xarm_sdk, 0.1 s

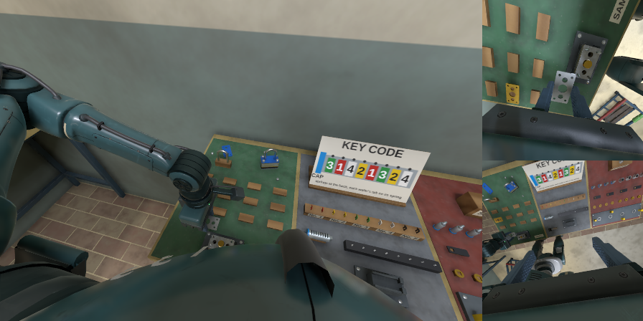R 336 -245 1371, 0 0 -100, 0 -100 0, 110. L 297 161 929, 1 0 -100, -100 0 -1, 33. Base. Head 14 48. Camera 106 19 1407, 65 16 -74, 24 -97 0
right.set_servo_cartesian([336.2, -245.1, 1371.5, -180.0, -0.1, 0.0])
right.set_gripper_position(850)
left.set_servo_cartesian([297.4, 161.4, 928.5, -179.5, 0.1, -90.2])
left.set_gripper_position(258)
base.move(0.0, 0.0, 0.0)
head.move(14.1, 48.0)

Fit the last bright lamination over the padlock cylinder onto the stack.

right.set_servo_cartesian([336.3, -245.1, 1371.2, -180.0, -0.1, 0.0])
left.set_servo_cartesian([269.4, 125.6, 928.5, -179.7, -0.1, -90.2])
left.set_gripper_position(0)
base.move(-0.1, 0.0, 0.0)
head.move(14.0, 47.9)
